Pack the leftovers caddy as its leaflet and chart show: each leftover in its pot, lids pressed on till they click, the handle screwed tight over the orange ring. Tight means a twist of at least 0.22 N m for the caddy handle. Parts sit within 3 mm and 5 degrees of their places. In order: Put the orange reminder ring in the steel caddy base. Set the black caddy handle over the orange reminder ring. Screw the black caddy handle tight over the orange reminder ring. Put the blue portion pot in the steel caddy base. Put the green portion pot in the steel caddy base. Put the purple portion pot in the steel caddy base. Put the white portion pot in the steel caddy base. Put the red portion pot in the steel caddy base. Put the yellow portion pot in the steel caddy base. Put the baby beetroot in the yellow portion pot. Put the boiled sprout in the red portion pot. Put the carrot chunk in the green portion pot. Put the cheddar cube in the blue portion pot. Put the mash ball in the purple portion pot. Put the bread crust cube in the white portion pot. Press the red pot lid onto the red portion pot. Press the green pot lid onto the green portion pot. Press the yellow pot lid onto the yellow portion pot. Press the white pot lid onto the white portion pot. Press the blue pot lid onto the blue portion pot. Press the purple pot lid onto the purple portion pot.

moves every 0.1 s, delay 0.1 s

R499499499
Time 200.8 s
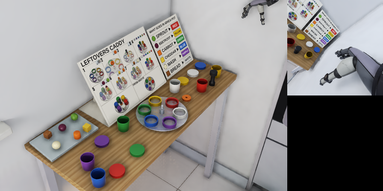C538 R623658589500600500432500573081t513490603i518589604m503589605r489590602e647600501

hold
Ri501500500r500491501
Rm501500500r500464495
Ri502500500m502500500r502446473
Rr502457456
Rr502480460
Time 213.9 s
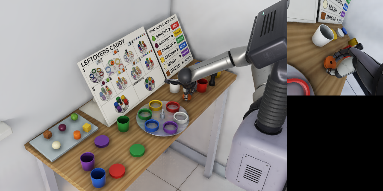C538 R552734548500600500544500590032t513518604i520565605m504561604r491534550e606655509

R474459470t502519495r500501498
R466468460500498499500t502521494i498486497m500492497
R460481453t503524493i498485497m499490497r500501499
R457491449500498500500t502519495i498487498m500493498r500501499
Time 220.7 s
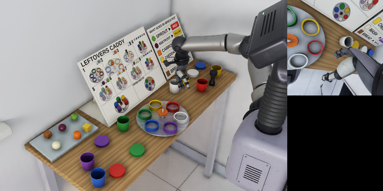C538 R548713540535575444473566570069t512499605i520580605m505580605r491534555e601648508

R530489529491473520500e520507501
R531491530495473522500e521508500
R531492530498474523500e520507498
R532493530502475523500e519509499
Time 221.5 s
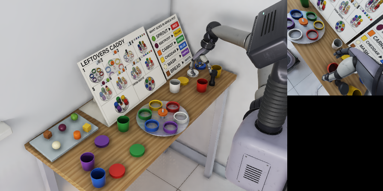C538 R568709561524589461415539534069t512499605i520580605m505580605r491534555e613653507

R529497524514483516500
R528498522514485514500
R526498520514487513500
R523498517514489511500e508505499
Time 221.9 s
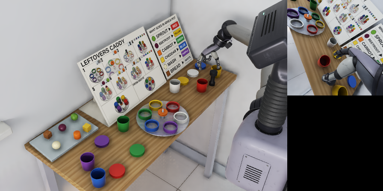C538 R578708570512597479403516521069t512499605i520580605m505580605r491534555e618656507

R521498514513491509500
R517498511511493506500
R514499508509495505500
R510499506507497503500
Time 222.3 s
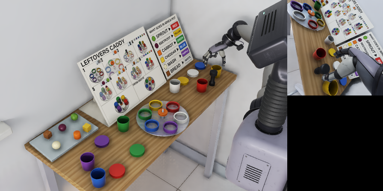C538 R585708576502600496401502511069t512499605i520580605m505580605r491534555e621659506

R506499503504498502500
R503499501502499501500
hold
hold
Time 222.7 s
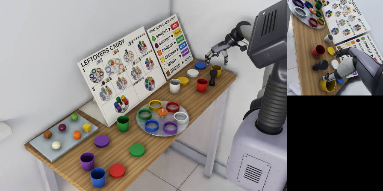C538 R587708578500600500400500509069t512499605i520580605m505580605r491534555e622659506

hold
hold
hold
R499499497
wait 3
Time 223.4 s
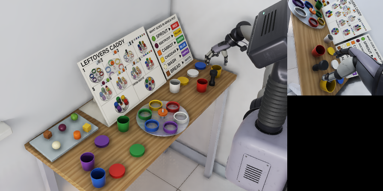C538 R587708577500600500400500509069t512499605i520580605m505580605r491534555e622659506

hold
R496508498t500507500i500492500m500493500
R493518497t500503500i499498500m500498500
R493526497t501515500i499493500m500493499r500500499
R496527498t500504500m500495500r500500501
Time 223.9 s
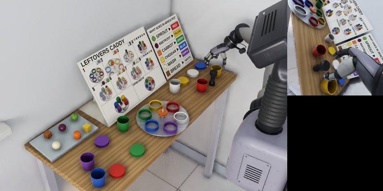C538 R585713577500600500400500509059t513505605i520575605m505576605r491534555e622660506

R499522499t500504500
R500516499t500502500m500498500
Rt501516498i500493500m500493499r500500498
R499503498t500501500i501498500m500498500r501500500
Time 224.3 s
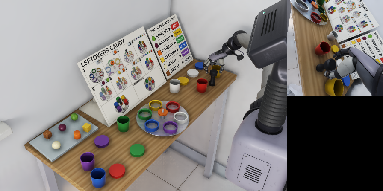C538 R585720577500600500400500509045t513513605i519570605m505570605r491534555e620662506

Rt500509499i500494500m500494500r500500499
Rt499492501i500502500m500502501r500500501
Rt500494500
Rm500503500
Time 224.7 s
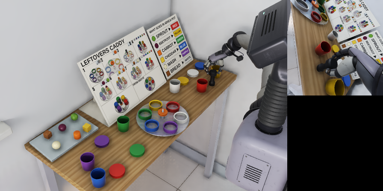C538 R585720577500600500400500509044t513512605i520568605m505568606r491534555e620662506

Rt500508500i500493500m500493500
R500499499t500512500i500488500m500488500
R500500499t500512500i500488500m500488500
Rt500505499i500498499m500497499
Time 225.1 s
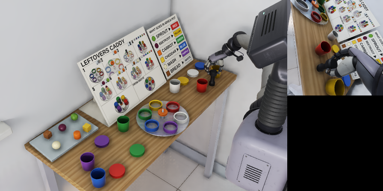C538 R585720577500600500400500509033t513516605i520562606m505562606r491534555e620662506

Rt502520495i499494498m500493497r500500498
Rt503532488i499489496m499488494
R500497498t503533487i498485496m499485494r500500497
R500490498t503533486i498482495m499482493
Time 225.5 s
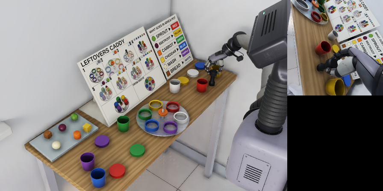C538 R585720577500600500400500509031t513519604i520562605m505562605r491534554e620662506

R499479498500499500500t503532487r500500498
R498463497500497500500r500500498
R493454492500494500500r500500498
R481458480500489500500
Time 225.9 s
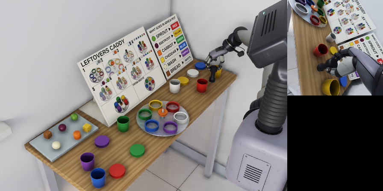C538 R585712577500600500400500507030t513519604i520562605m504562605r491534551e621660506

R469470467500484500500t502532487r500501498
R460484459500480500500
R457492456500479500500
R457497456500478500500r500501498
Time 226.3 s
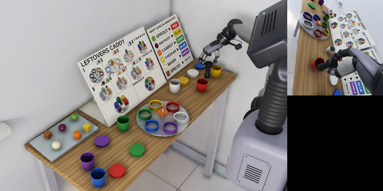C538 R572703565500600500401500485030t513519604i520562605m504562605r491535549e626659504

R458499457500478500500
R460500459500477500500
R460500460499477500500
R461499460499478500500
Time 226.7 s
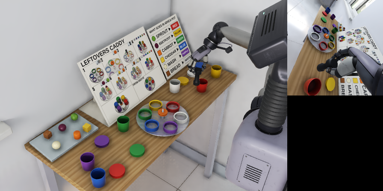C538 R558703551500600500409501458030t513519604i520561605m504562605r491536547e623656505

R460499460500478500500
R460499459500478501500
R458499458500478501500
R457499456499478501500
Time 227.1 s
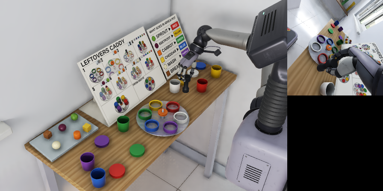C538 R546703538500600500421501438030t513519604i520561605m504562605r491536547e618652506

R455499455500479500500
R454499454500480500500
R456500456500484500500
R463503462499490500500
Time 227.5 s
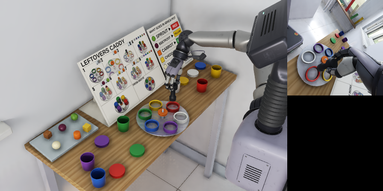C538 R528703521501600500441501419030t513519604i520561605m504562605r491536547e602645507

R474506472
R486507484500499501500
R494506493
hold
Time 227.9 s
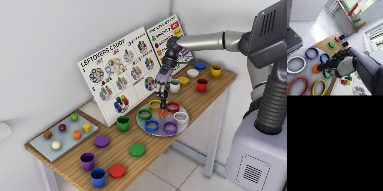C538 R521705514501600500445500417030t513519604i520561605m504562605r491536547e597644506

R500501499
hold
hold
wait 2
Rt501532487m501482493
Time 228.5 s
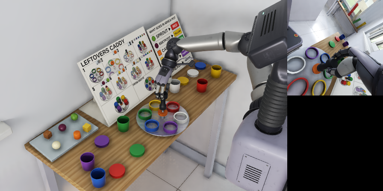C538 R521706514500600500444500417030t513519604i520561605m504562605r491536547e597644507

R500499500
R501499500
hold
hold
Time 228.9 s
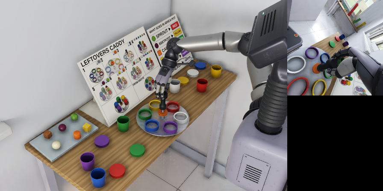C538 R521706514500600500444500417030t510519604i520561605m505562605r491536547e597644507

hold
Rt505533487e501503501
Re503510503
Re505514504
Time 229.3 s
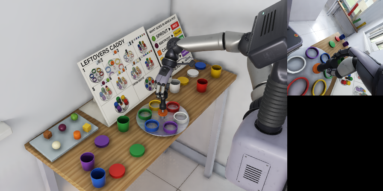C538 R521706514500600500444500417030t510519604i520560605m506562605r491536547e597644507

Re505518505
R500499499e506517504
Rt506533487e504517504
hold
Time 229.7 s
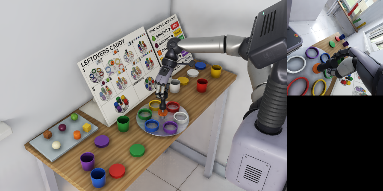C538 R521706514500600500444500417030t510519604i520560605m506562605r491536547e599650508

hold
hold
hold
R500502498
R501504497500501500500
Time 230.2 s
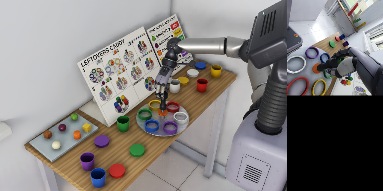C538 R521706514500600500444500417030t512519604i520561605m506562605r491536547e599652509

R501506497500506500500
R500505498500512500500
R500504498500517500500
R500503498500521500500
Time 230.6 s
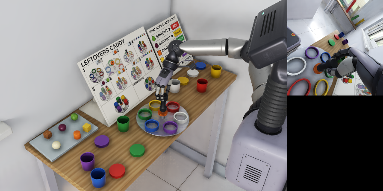C538 R521708514500600500437500422030t512519604i520561605m506562605r491536547e601653509

R500503498500523500500
R500503498500524500500t506533487m499483494
R500503498500524500500
R500502498500526500500
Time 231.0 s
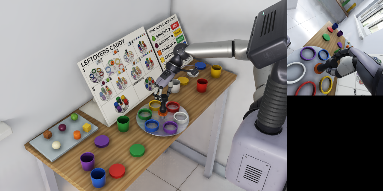C538 R521709514500600500418500442030t513518604i520561605m505562605r491536547e607653508

R500501498501535500500
R499501497501545499500e519489494
R499501497500550500500e513477492
R499501497500550500500
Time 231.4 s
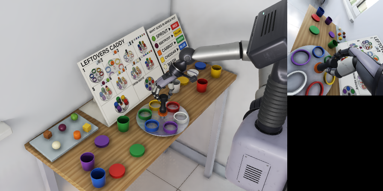C538 R521710514501600500401501483030t513518604i520560605m505561605r491536547e614653507

R499501497500549500500
R499501497500549500500
R499501498500551500500
R499501498500553500500
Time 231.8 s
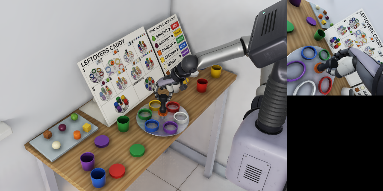C538 R521710514500600499412500548030t512519604i520561605m504562605r491536547e612640504

R498501499501558500500
R498501499501564499500
R498500499501568499500
R498501500501569499500e436487487
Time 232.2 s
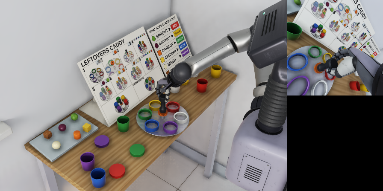C538 R520710514500600499467501595030t513518604i520561605m505562605r491536547e595631501

R498501500501569500500
R499500500500569500500
R499500500500569499500e450510488
R499500500500569499500
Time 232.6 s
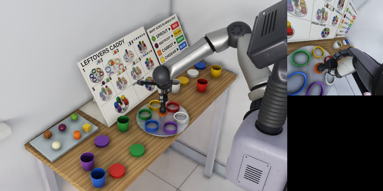C538 R520710514499600500538501592030t513518604i520560605m505561605r491536547e580630497

R500501500500569499500
R500501500500565499500e465513488
R500500500500546499500
R499500499
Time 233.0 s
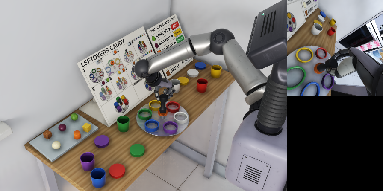C538 R520710514500600500593500536030t513518604i520560605m504561605r491536547e566635494

hold
hold
R499500499499500500500
Rt503526491i498487497m500487496
R499500499499498500500t501509498i499496499m500495499
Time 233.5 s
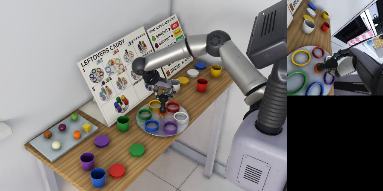C538 R520710515500600501597500525030t513518604i520561605m504561605r491536547e563635492

R499500499500494500500t500499500i500501500m500501500
R499500499500487500500t500498500i500502500m500502500
R499500499500479500500t500497500i500503500m500503500
R499500498500463500500t500496500i500504500m500504500
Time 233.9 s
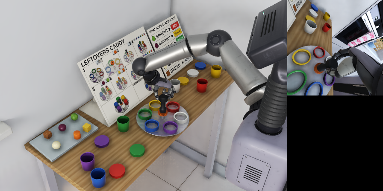C538 R520710515500600500594500534035t513516604i520563605m504564605r491536547e564634492

R499500498500447500500t500490500i500509500m501509500r500499504e522482501
R500499497500436500500t500492500i500506500m501507500
R501498497500432500500t500496500i500503500m501502500r500499505e540484509
R501498496500432500500r500499504
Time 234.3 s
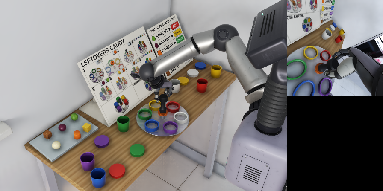C538 R520710515500600500564500576050t513509605i520570605m505571605r491535550e570629492

R500499496500432500500r500499504e552495514
R500500497500432500500e557503515
R501499497500432500500
R502499497500432500500
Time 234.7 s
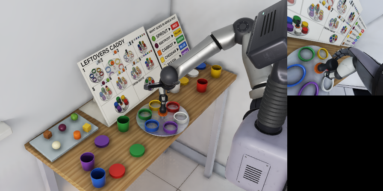C538 R520710514500600499487501599050t513508605i520570605m505570605r491534555e588626497

R502499497500433500500
R501500498500441500500
R500499499500450501500
R499499500501457501500e519517506
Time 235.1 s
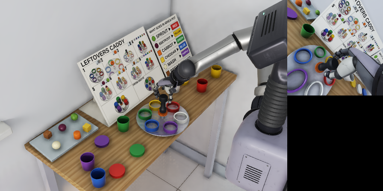C538 R521710513501600499416501554050t513508605i520570605m505570605r491534555e608632500

R499499500501458501500e521533512
R500499500501458500500
R502499500500456500500
R502499500500453500500
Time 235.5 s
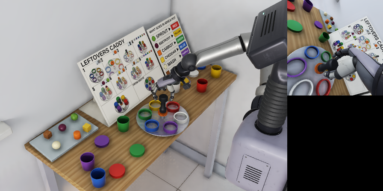C538 R521710513501600500401501513050t513508605i520570605m505570605r491534555e613640503

R501499500500447500500
R500499500500442501500
R500499499500436501500
R499499499499433501500
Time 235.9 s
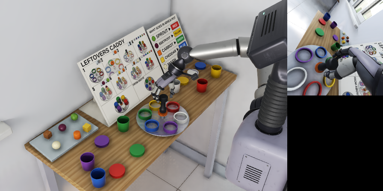C538 R522710514501600500416501446050t513508605i520570605m505570605r491534555e606649508

R499499499499431500500
R499499499499438500500
R499499499499459500500
R500499499500480500500
